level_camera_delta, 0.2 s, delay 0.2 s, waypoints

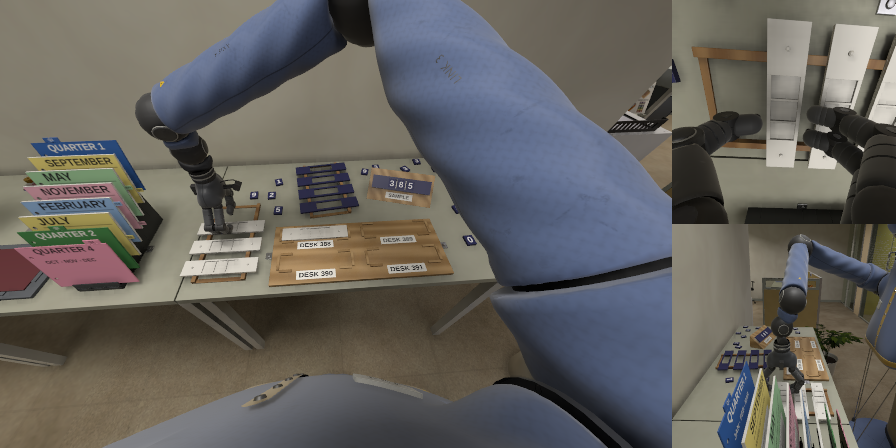R -353 556 481, -1 100 -1, 7 -1 -100, 47, tips 0 -36 159, 15 34 160, -15 34 160. Base. Head 1 50. Camera 606, 0 76 64, 100 0 0

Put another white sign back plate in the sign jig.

R500530500500500500499t500500500i500500500m500499500 B500500500
